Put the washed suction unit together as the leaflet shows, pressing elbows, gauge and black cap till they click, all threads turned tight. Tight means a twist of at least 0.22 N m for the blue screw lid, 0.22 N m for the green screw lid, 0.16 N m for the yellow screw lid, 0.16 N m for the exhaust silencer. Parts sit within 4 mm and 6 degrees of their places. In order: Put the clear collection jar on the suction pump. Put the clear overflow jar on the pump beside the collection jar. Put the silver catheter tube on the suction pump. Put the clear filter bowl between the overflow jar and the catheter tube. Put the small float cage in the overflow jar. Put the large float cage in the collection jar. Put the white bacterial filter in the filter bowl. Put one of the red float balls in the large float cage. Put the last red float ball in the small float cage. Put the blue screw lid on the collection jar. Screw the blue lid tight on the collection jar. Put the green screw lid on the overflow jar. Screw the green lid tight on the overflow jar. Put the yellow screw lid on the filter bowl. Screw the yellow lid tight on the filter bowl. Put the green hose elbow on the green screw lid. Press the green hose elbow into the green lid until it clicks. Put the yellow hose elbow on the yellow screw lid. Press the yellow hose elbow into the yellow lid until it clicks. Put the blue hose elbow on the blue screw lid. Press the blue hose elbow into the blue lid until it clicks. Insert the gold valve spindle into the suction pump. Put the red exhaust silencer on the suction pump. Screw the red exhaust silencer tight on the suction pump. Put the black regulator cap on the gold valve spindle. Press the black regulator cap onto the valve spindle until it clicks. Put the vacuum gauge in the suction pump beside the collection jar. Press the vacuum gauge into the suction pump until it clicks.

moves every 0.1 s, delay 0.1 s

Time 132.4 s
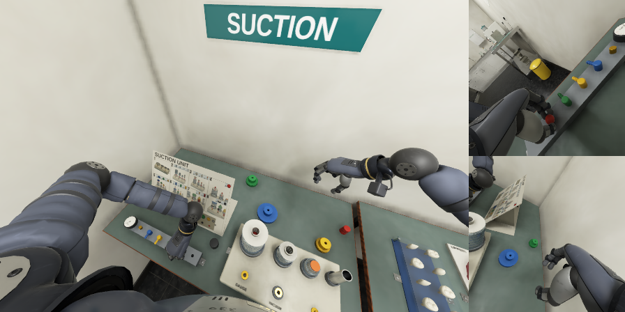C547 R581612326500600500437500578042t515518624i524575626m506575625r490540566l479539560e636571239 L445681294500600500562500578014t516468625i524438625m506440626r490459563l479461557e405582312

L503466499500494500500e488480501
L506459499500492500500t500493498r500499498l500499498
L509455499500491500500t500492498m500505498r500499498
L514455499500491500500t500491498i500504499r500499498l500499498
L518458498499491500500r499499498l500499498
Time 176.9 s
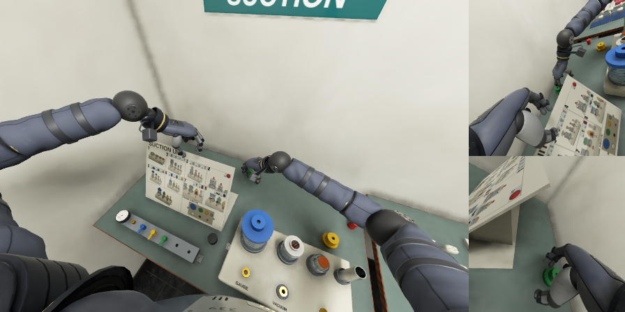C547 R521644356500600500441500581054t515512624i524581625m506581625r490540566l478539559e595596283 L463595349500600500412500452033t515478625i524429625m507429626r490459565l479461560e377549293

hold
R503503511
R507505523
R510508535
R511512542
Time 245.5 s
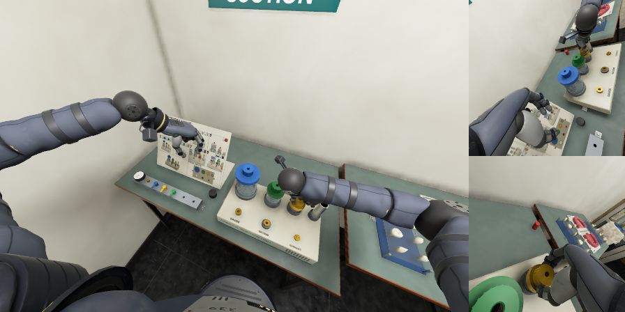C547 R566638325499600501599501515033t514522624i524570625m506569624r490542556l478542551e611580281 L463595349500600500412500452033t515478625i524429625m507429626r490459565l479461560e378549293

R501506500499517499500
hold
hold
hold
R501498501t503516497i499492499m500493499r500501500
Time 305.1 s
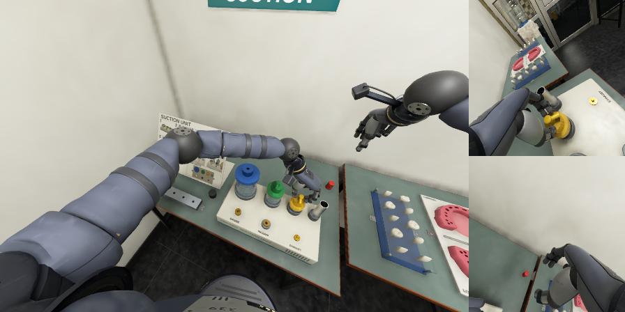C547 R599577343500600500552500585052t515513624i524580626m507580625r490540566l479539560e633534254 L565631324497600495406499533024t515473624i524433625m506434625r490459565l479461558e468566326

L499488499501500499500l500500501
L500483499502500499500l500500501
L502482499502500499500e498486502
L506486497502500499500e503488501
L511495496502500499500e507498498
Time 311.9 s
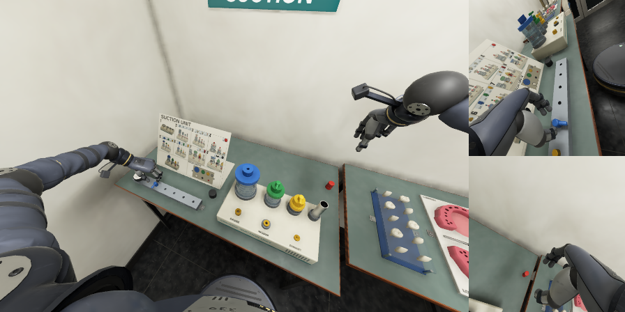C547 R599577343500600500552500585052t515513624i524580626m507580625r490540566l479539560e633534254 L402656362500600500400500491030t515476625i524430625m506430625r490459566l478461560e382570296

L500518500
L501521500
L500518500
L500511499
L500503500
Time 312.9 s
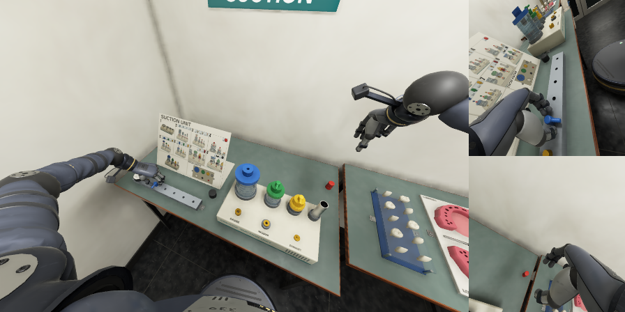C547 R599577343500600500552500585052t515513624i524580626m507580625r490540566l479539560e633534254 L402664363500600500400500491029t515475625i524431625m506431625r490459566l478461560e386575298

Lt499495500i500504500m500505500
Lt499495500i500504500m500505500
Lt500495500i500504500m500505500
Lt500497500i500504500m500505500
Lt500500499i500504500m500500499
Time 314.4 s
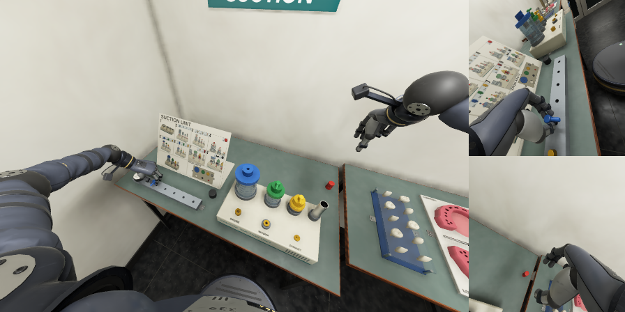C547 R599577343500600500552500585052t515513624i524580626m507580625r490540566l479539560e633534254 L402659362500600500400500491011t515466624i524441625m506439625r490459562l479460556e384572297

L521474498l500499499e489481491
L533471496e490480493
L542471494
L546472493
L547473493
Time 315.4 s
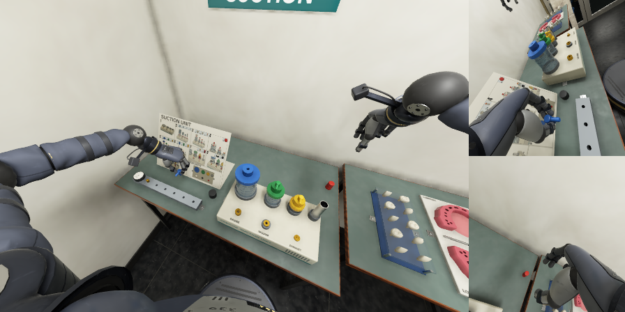C547 R599578343500600500552500585052t515513624i524580626m507580625r490540566l479539560e633534254 L444631357500600500400500491011t515466624i524441625m506439625r490458560l479459555e379559294

L549476493
L548476493
L548476494
L549475494e519491522
L550476494e521488523
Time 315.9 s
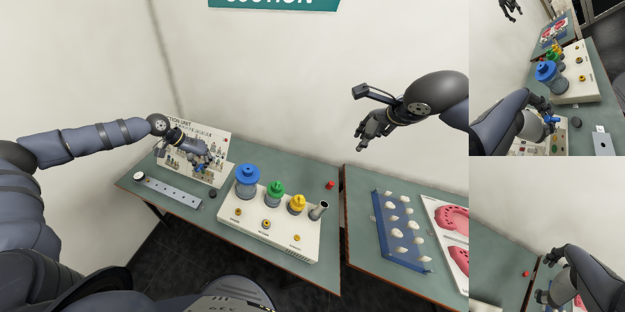C547 R599577343500600500552500585052t515513624i524580626m507580625r490540566l479539560e633534254 L471618353500600500400500491011t515466624i524441625m506439625r490458560l479459555e385556303

L549476494
L549477493
L550477493
L549480493
L547483494e534488521
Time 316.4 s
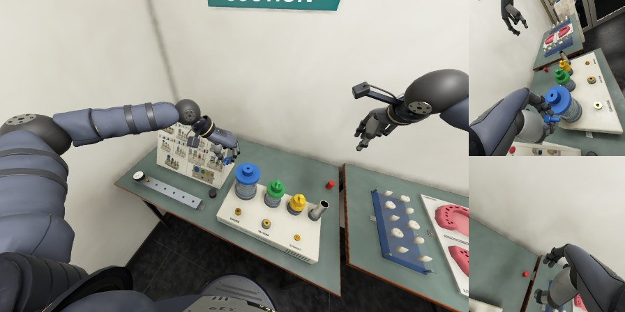C547 R599577343500600500552500585052t515513624i524580626m507580625r490540566l479539560e633534254 L498605350500600500400500491011t515466624i524441625m506439625r490458560l479459555e400550316

L543487495e533489518
L531495496e524494512
L519504497
L508504499
hold
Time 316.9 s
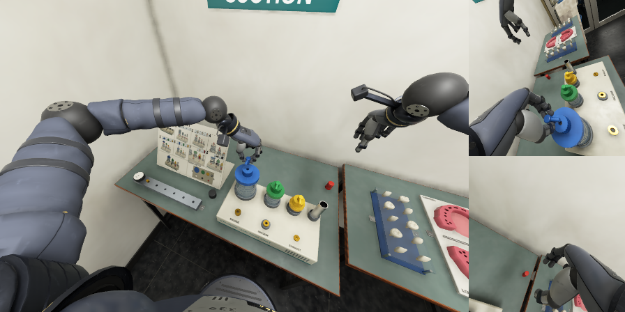C547 R599578343500600500552500585052t515513624i524580626m507580625r490540566l479539560e633534254 L515603347500600500400500491011t515466624i524441625m506439625r490458560l479459555e414548324

hold
hold
hold
L500500500500499500500
L500500500
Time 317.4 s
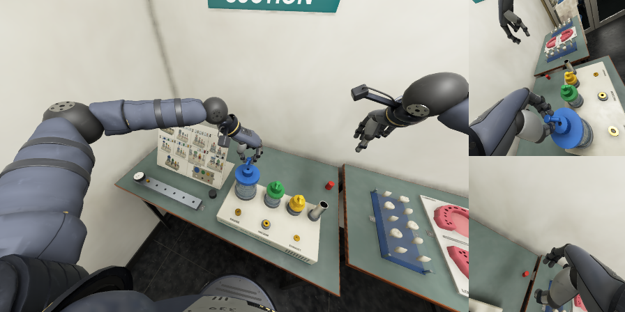C547 R599578343500600500552500585052t515513624i524580626m507580625r490540566l479539560e633534254 L515603347500600500400500491011t515466624i524441625m506439625r490458560l479459555e415548324

L500500500500498500500
L500500499500497500500
L500500499500497500500
L499500499500497500500
L499500499500497500500
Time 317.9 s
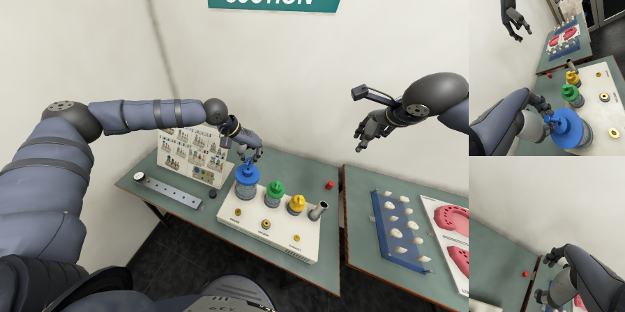C547 R599578343500600500552500585052t515513624i524580626m507580625r490540566l479539560e633534254 L515603347500600500401500486011t515466624i524441625m506439625r490458560l479459555e414547324

L500500499500497500500
L500501500
L500501500500498500500
L499501499500497500500
L499502499
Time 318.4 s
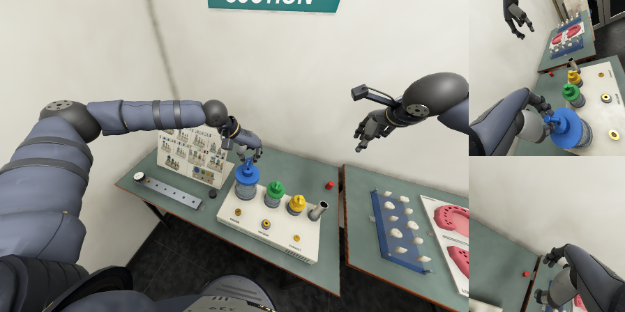C547 R599578343500600500552500585052t515513624i524580626m507580625r490540566l479539560e633534254 L515604347500600500402500481011t515466624i524441625m506439625r490458560l479459555e414547324

L500504500
L500506500
L500506500
L500506500
L500506500
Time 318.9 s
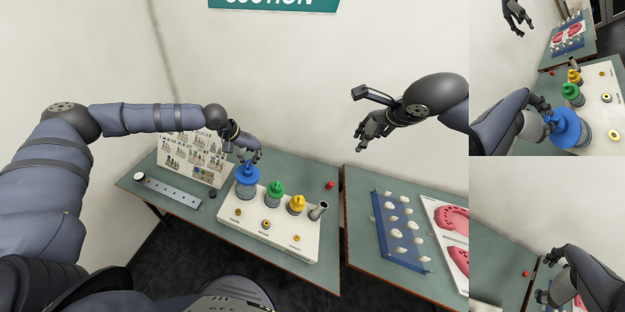C547 R599578343500600500552500585052t515513624i524580626m507580625r490540566l479539560e633534254 L514606347500600500402500480011t515466624i524441625m506439625r490458560l479459555e414548324

L500506499
L500506499
L500506500
L500505500
L500505500
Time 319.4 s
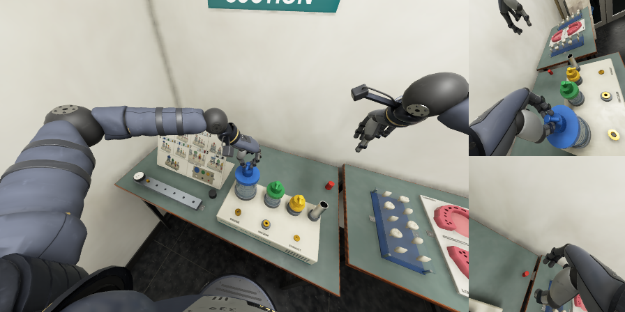C547 R599578343500600500552500585052t515513624i524580626m507580625r490540566l479539560e633534254 L515610347500600500402500480011t515466624i524441625m506439625r490458560l479459555e414550324

L500506500
L500506500e501500501
L499506500e501500501
L499503500e501499500
hold
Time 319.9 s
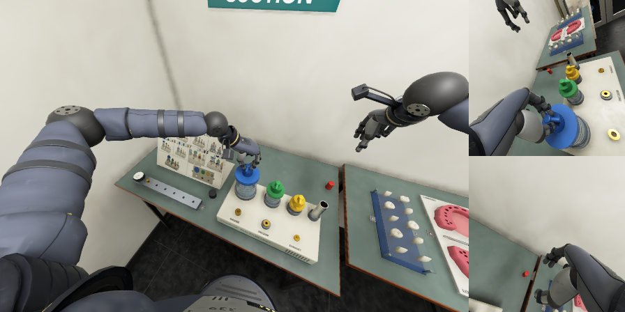C547 R599578343500600500552500585052t515513624i524580626m507580625r490540566l479539560e633534254 L515612347500600500402500480011t515466624i524441625m506439625r490458560l479459555e414550324

hold
hold
Lt500497499
Lt500499500i500501500m500501500
Lt500501500i500499500m500499500
Lt500502500i500497500m500498500
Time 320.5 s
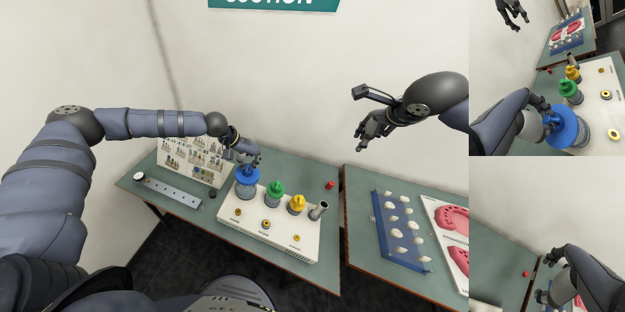C547 R599578343500600500552500585052t515513624i524580626m507580625r490540566l479539560e633534254 L515612347500600500402500480012t515467624i524441625m506439625r490458560l479459555e414550324

Lt500503500i500496500m500496500
Lt500504500i500496500m500496500
Li500497500
Lt500503500i500497500m500499500r500500502l500500502
Lr500502503l500502503
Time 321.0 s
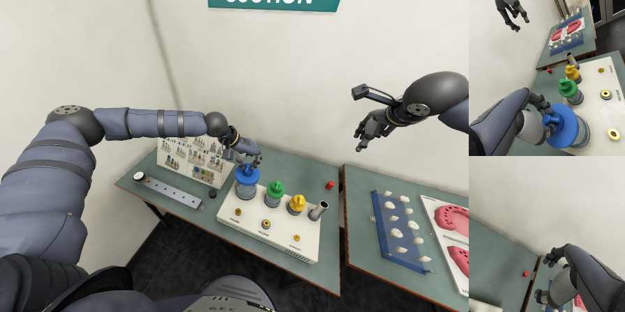C547 R599578343500600500552500585052t515513624i524580626m507580625r490540566l479539560e633534254 L514612347500600500402500480021t515471624i524436625m507434625r490458560l479459555e414550324

Lr500501504
Lr500501503l501501503
hold
L500499500r500500502
L500492500l500500501
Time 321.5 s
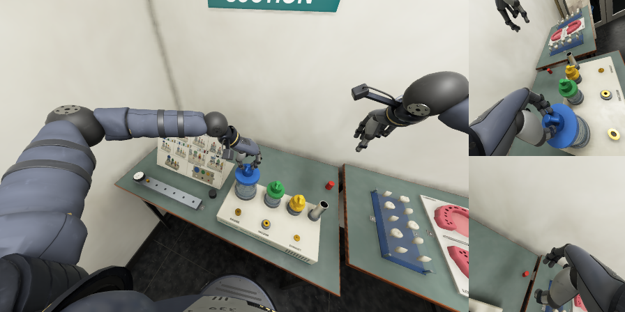C547 R599578343500600500552500585052t515513624i524580626m507580625r490540566l479539560e633534254 L514612347500600500402500480023t515473624i524434625m507434625r491460565l479461559e414550324

L500485500
L502482500
L504484500
L510491502
L514499504
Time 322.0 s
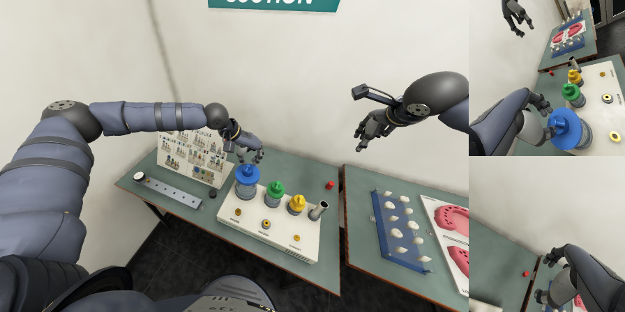C547 R599578343500600500552500585052t515513624i524580626m507580625r490540566l479539560e633534254 L515605347500600500402500480023t515473624i524434625m507434625r491460566l479461560e415547324

L511506503
L505509501
L501506500
hold
hold
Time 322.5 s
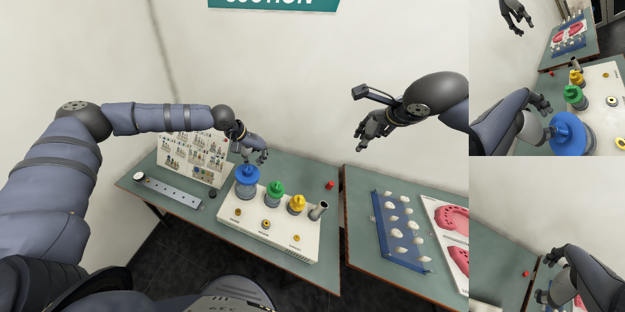C547 R599578343500600500552500585052t515513624i524580626m507580625r490540566l479539560e633534254 L520607348500600500402500480023t515473624i524434625m507434625r491460566l479461560e419548326

hold
hold
L500503500
L500506500
L500508500
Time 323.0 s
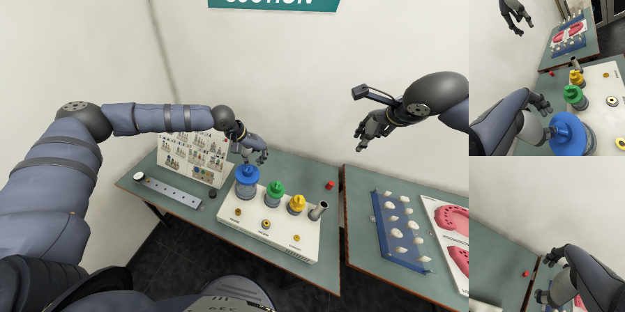C547 R599578343500600500552500585052t515513624i524580626m507580625r490540566l479539560e633534254 L520608348500600500402500480024t515473624i524434625m507434625r491460566l479461560e419549326

L500510500
L499513501
L499515501
L499517500
L499518500
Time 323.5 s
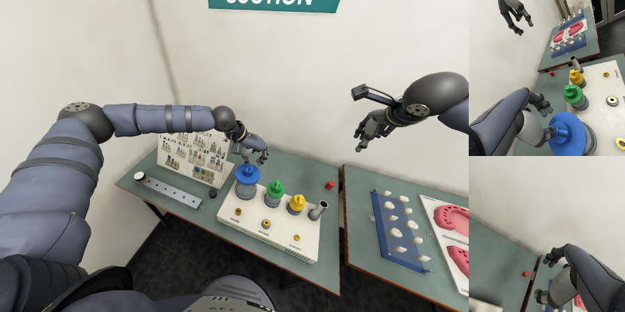C547 R599578343500600500552500585052t515513624i524580626m507580625r490540566l479539560e633534255 L520608349500600501402500480024t514473624i524434625m507434625r491460566l479461560e420549327

Lt502499501
hold
R501501503499500500500 L499518501499500500500t503500501
R501501503 L499518501t503500501
L501502503t503503501i500496500m500497500
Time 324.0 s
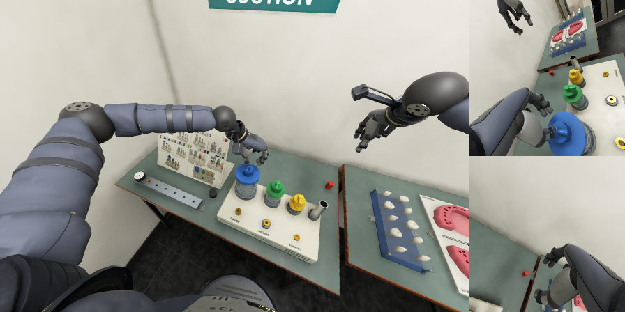C547 R599577343500600500552500585052t515513624i524580626m507580625r490540566l479539560e633534255 L520608349499600501402500480023t514473624i524434625m507434625r491460566l479461560e420549327

L500502502t503504501
L499502501
L495498498t500502500
L493493497t499502500
L490494497
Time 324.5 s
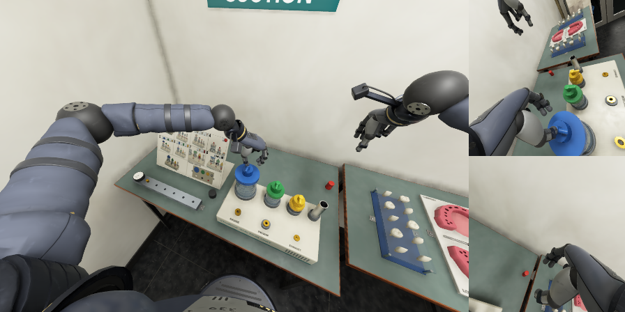C547 R599578342500600500552500585052t515513624i524580626m507580625r490540566l479539560e633534255 L519607348499600500402499480030t516476625i524430625m507431625r491460566l479461560e419549326

L488500498t499500500
L491508499
L496514499
L499516499
L500514500
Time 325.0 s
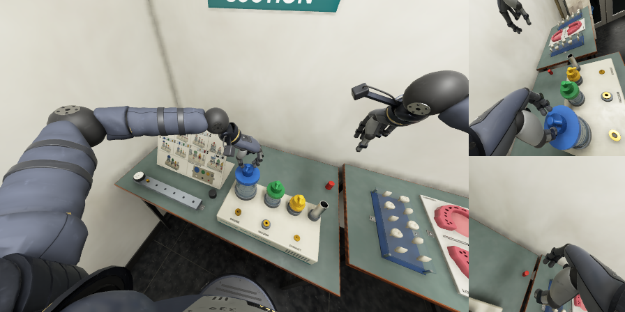C547 R599577342500600500552500585052t515513624i524580626m507580625r490540566l479539560e633534254 L515610347500600500402500480030t515476625i524430625m507431625r491460566l479461560e415550324

L500508500
hold
hold
hold
Lt500494500i500505500m500504500
hold
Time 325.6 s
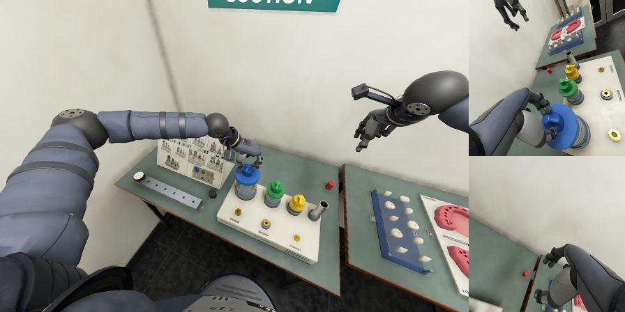C547 R599578342500600500552500585052t515513624i524580626m507580625r490540566l479539560e633534254 L515613347500600500402500480030t515476625i524430625m507431625r491460566l479461560e415552324

Lt500495500i500505500m500505500
Lt500495500i500505500m500505500
Lt500496500i500505500m500505500
Lt500495500i500505500m500505500
Lt499500500i499505500m500505500
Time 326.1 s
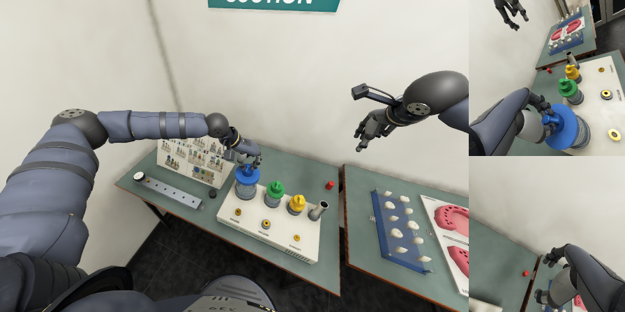C547 R599578342500600500552500585052t515513624i524580626m507580625r490540566l479539560e633534254 L515613347500600500402500480014t516468625i524439625m507439625r491460566l479461560e415552324

Li500505500m499500500
Li500506500m500499500
Lt500495499i500501499m500502499
Lt501488497i499503498m500506498r499500498l500500498
Lt501487497r500500497l501500497
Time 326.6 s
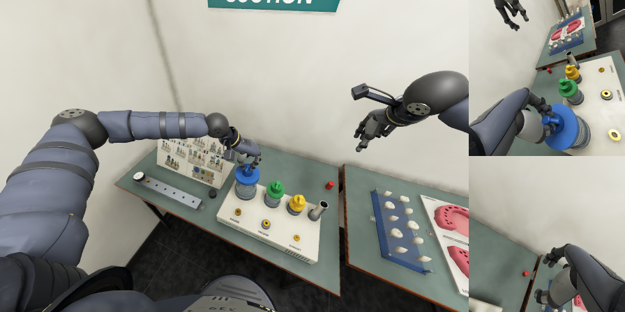C547 R599578342500600500552500585052t515513624i524580626m507580625r490540566l479539560e633534254 L515613347500600500402500480012t515469625i524444626m506439626r491460566l479461560e415552324

L500500500500502500500t501487496i498505498m499506498r500500497
L500499500500505500500i498506498m499507497r500500497l501499497
L501499500500507500500r500500497e502498501
L501499500500508500500m500507497r500500497l500500498
L500499500500506500500r500500497l500500498
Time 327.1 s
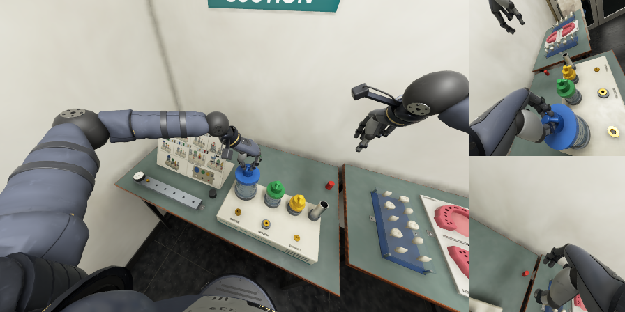C547 R599578342500600500552500585052t515513624i524580626m507580625r490540566l479539560e633534254 L515613347500600500401500488009t515466624i523443625m506440625r490460561l479460555e415552324

hold
L500499500500501499500r500499497l500499498
hold
L500500500500500500500
Lt500488496r499499499l500499499
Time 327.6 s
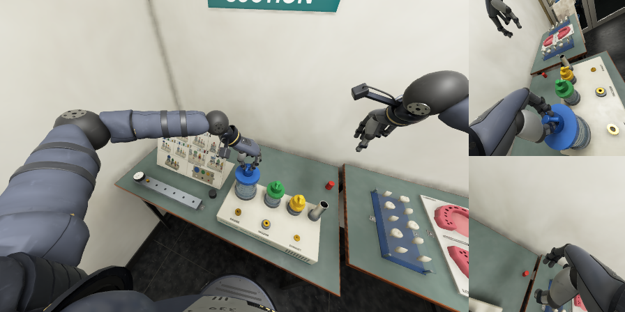C547 R599578342500600500552500585052t515513624i524580626m507580625r490540566l479539560e633534254 L515613347500600500400500493009t516466624i523443625m506441625r491459557l479460552e416553325

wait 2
Lt500494498i500503499m500503499
Lt500500501i500499500m500501500r501500500
Lt500501500i500498500m500498500
Lt500502500i500497500m500497500
Lt500503499i500496500m500496500
Lt500507499i500491500m500492500r499501502l500501502
Lt500507500i500491500r499500504l500502504
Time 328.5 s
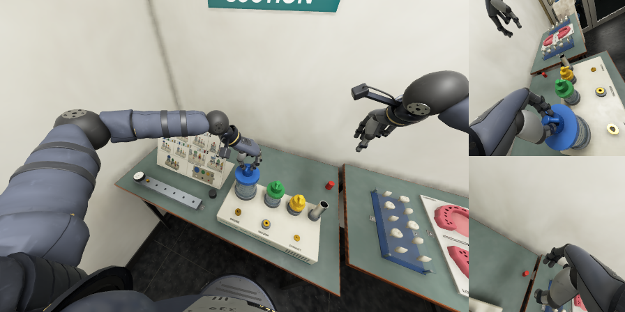C547 R599578342500600500552500585052t515513624i524580626m507580625r490540566l479539560e633534254 L515613347500600500400500492016t516470625i524440625m506438625r491459557l478459552e416553325

Lt499504500r500501503l500501503
Lr500501506l501502503
Ll501501503
Lr500500504
Ll500500502
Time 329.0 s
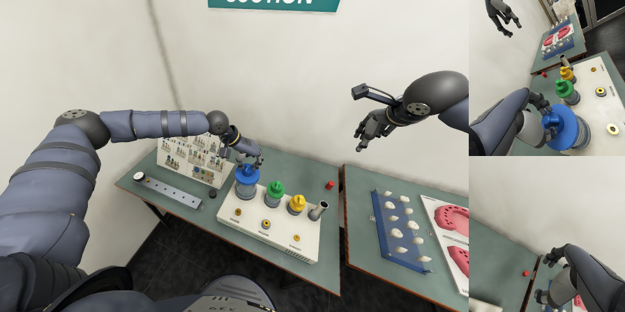C547 R599578342500600500552500585052t515513624i524580626m507580625r490540566l479539560e633534254 L515613347500600500400500492029t515476624i524431625m506431625r490460564l479461557e416553325

Lr500500501
Ll500500501
Ll500500501
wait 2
L500491500
L500482500
L499478500
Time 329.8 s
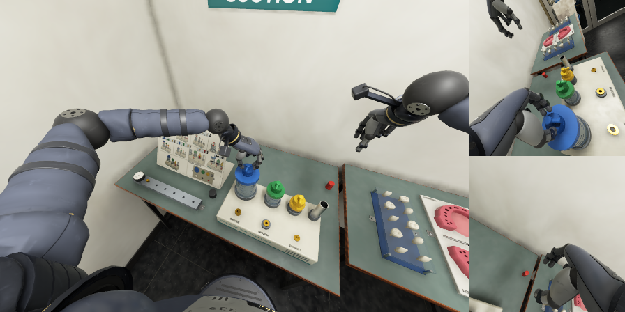C547 R599578342500600500552500585052t515513624i524580626m507580625r490540566l479539560e633534254 L515611347500600500400500492030t515476624i524431625m506431625r490460566l478461559e416552325

L496479500
L486486502
L474496504
L462505506e471503486
L453511507e467505481
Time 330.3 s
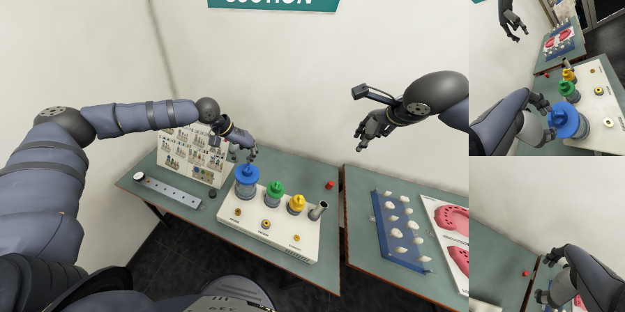C547 R599578342500600500552500585052t515513624i524580626m507580625r490540566l479539560e632534254 L507604348500600500400500492030t515476624i524431625m506431625r490460566l478461559e410550322

L449516508e466509478
L449519508e468508477
L450519508
L450520508
L450520508
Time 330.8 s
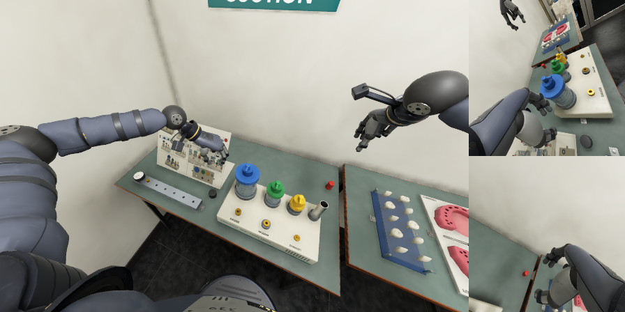C547 R599577342500600500552500585052t515513624i524580626m507580625r490540566l479539560e633534254 L480613353501600500400501492030t515476624i524431625m506431625r490460566l478461559e393553311

L450521509
L449521508
L450521508500499501500e485504481
L450520508500496501500e487501483
L450521508500492500500e487501482
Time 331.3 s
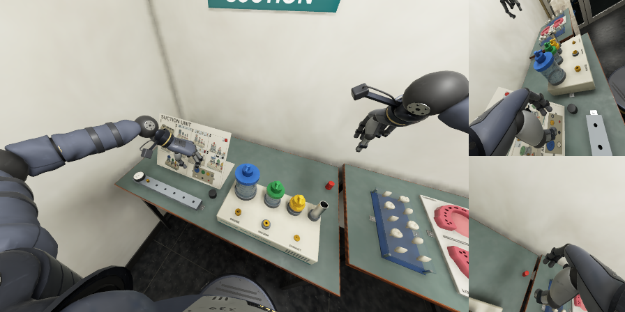C547 R599578342500600500552500585052t515513624i524580626m507580625r490540566l479539560e633534254 L453625357500600500400500491030t515476624i524431625m506431625r490460566l478461559e382558299

L450521508500490500500
L450521508500489500500
L450521508500488501500
L450521508500487501500
L451521509500487500500
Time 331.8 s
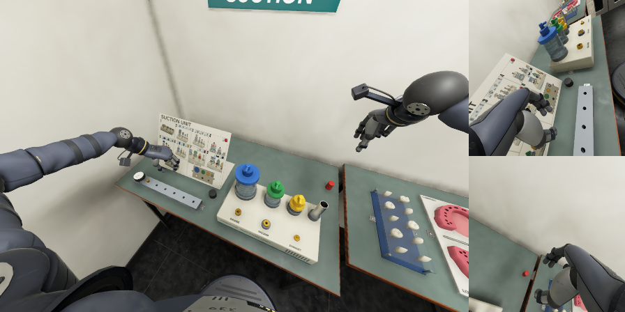C547 R599578342500600500552500585052t515513624i524580626m507580625r490540566l479539560e633534254 L429635362500600500404500474030t515476624i524431625m506431625r490460566l478461559e376559290

L450522508500487500500
L451523508500487500500e500504499
L452524508501488501500
L457525508501489501500
L463525505500491500500
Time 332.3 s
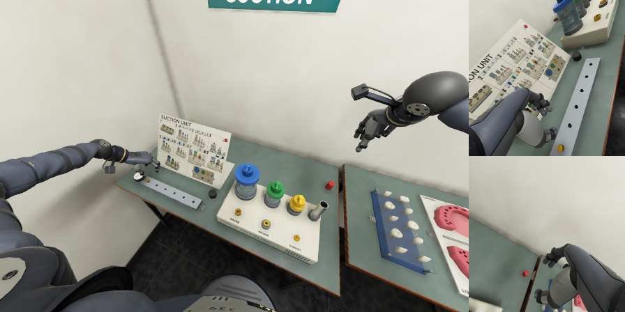C547 R599578342500600500552500585052t515513624i524580626m507580625r490540566l479539560e633534254 L399648367500600500414500450030t515476624i524431625m506431625r490460566l478461559e376563288

L474522504500493500500
L485517503
L494509501500498501500
hold
hold
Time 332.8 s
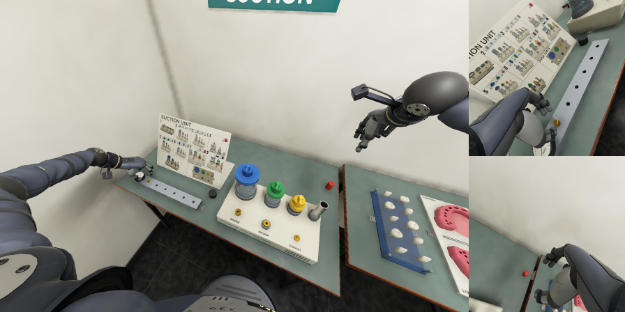C547 R599578342500600500552500585052t515513624i524580626m507580625r490540566l479539560e633534254 L389657368500600500419500442030t515476624i524431625m506431625r490460566l478461559e379569291

L500500500
hold
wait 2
L500509500t500499500m500501500
L500518500i500501500
L501521500e508518503
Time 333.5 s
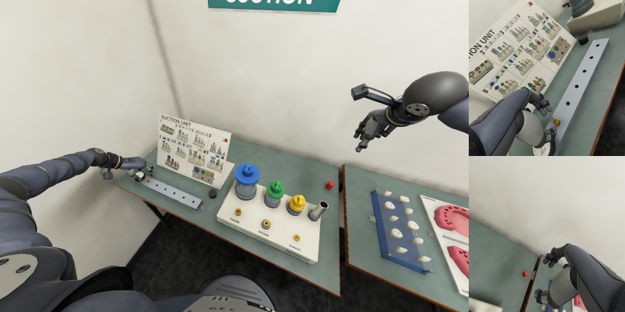C547 R599578342500600500552500585052t515513624i524580626m507580625r490540566l479539560e633534254 L389658368500600500419500442030t515476624i524431625m506431625r490460566l478461559e379570291

L500517500e506517501
L500510499
L500503500
hold
hold
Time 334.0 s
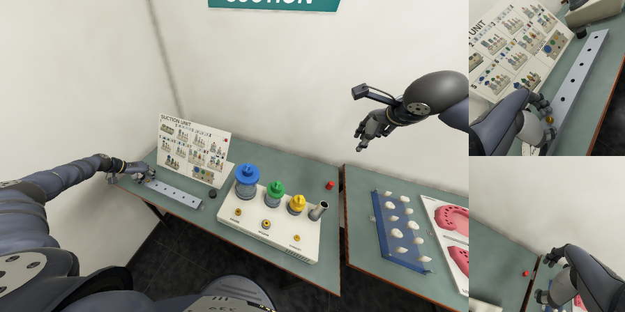C547 R599577342500600500552500585052t515513624i524580626m507580625r490540566l479539560e633534254 L389666368500600500419500442028t515475624i524432625m506432625r490460566l478461559e382576292

Lt500496500i500504500m500504500
Lm500505500
Lt500495500i500505500m500505500
Lt500496500i500505500m500505500
Lt500496500i500505500m500505500
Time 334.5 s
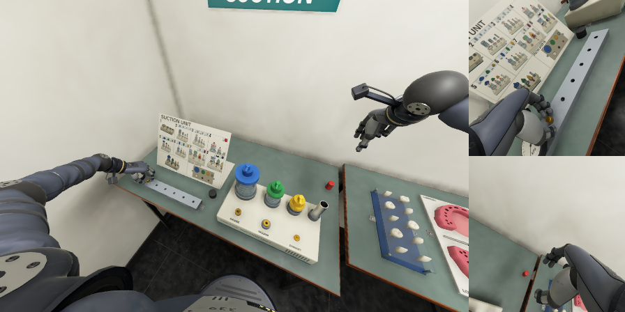C547 R599577342500600500552500585052t515513624i524580626m507580625r490540566l479539560e633534255 L389666368500600500419499442019t515471624i524437625m506437625r490460566l478461559e382576292

Lt500496500i500505500m500505500
Lt500495500i500505500m500505500
Lt500495500i500505500m500505500
Lt500495500i500505500m500505500
Lt500499500i500506500m500500499
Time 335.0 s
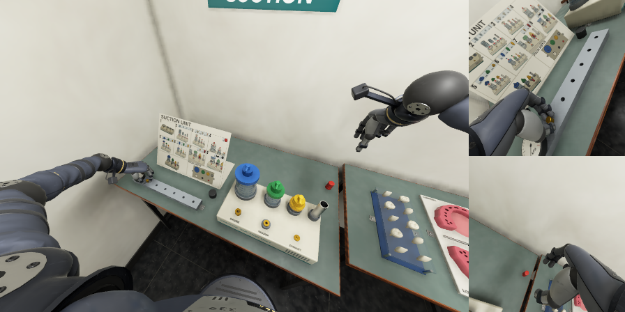C547 R599577342500600500552500585052t515513624i524580626m507580625r490540566l479539560e633534255 L389666369500600500419499442008t515467625i524444626m506444626r490460566l478461559e382576292

Lt500495498i499501499m500502498
Lt501490497i499502498m500504498r500499499l501499499
L500500499t501488496i499502498m500505498r500500497l501499497
L500494500t501491498
L500487500i499504499r500500497l500500497
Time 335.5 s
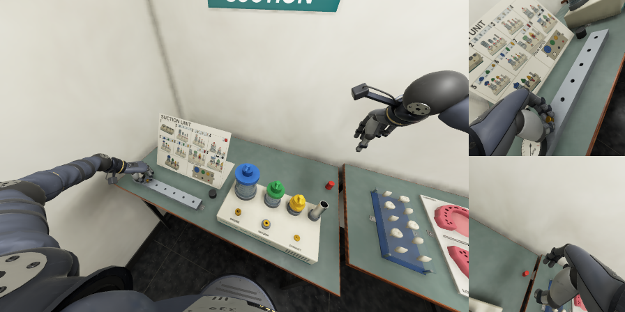C547 R599578342500600500552500585052t515513624i524580626m507580625r490540566l479539560e633534254 L390665368500600500419499442005t515465624i524444625m506444626r490460564l479460557e382576292

L500483500r500500497l500500498
L501483499r500500497l500500498
L505481498r500500497l500499498
L511480495i499505498l500499498
L524479490t500491497m500505498r500499498l500499498
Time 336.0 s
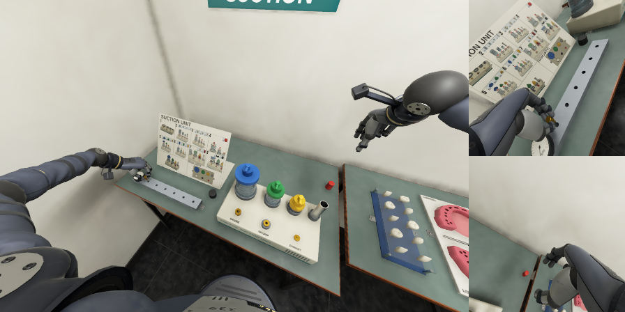C547 R599577342500600500552500585052t515513624i524580626m507580625r490540566l479539560e633534254 L391656368500600500419499442006t515465625i524445626m506444625r490460559l479460554e378570289

L537479485l500499498
L545479482r499499498
L548481480
L549484479500500499500
L550485480r500498499
